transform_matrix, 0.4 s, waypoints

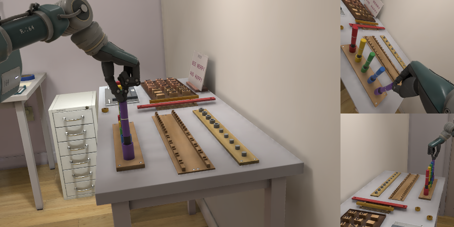R 438 -167 976, 1 0 -100, 84 54 1, 0, tips 15 39 125, 17 50 125, 6 43 74, -10 40 66, -21 39 59. Base. Camera 526 -985 1177, 3 95 -30, 100 -5 -7
matrix: -0.540 0.842 0.014 0.438 0.842 0.540 0.002 -0.167 -0.006 0.013 -1.000 0.976; gripper: 0.000; thumb: 0.015 0.039 0.125; index: 0.017 0.050 0.125; middle: 0.006 0.043 0.074; ring: -0.010 0.040 0.066; little: -0.021 0.039 0.059
base: 0.000 0.000 0.000

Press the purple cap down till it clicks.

matrix: -0.540 0.842 -0.002 0.437 0.842 0.540 -0.006 -0.168 -0.004 -0.004 -1.000 0.961; thumb: 0.017 0.051 0.121; index: 0.019 0.038 0.121; middle: 0.006 0.043 0.069; ring: -0.010 0.040 0.061; little: -0.020 0.040 0.055
